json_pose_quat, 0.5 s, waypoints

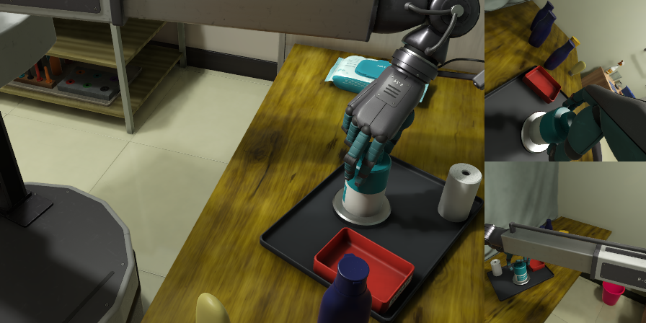R 751 196 104, -14 3 -99, -21 -98 0, 70, tips 15 5 122, 24 90 123, 6 91 123, -9 32 78, -18 32 70. Base. Camera 908 -462 651, -38 66 -65, 87 50 0
{"arm": {"position": [0.751, 0.196, 0.104], "rotation": [0.010, -0.992, 0.107, 0.073], "gripper": 0.070, "thumb": [0.015, 0.005, 0.122], "index": [0.024, 0.090, 0.123], "middle": [0.006, 0.091, 0.123], "ring": [-0.009, 0.032, 0.078], "little": [-0.018, 0.032, 0.070]}, "base": [0.000, 0.000, 0.000]}

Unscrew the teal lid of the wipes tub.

{"arm": {"rotation": [0.007, -0.994, 0.083, 0.073], "gripper": 0.043, "thumb": [0.015, 0.013, 0.122], "index": [0.023, 0.082, 0.123], "middle": [0.006, 0.079, 0.123], "little": [-0.018, 0.032, 0.071]}}
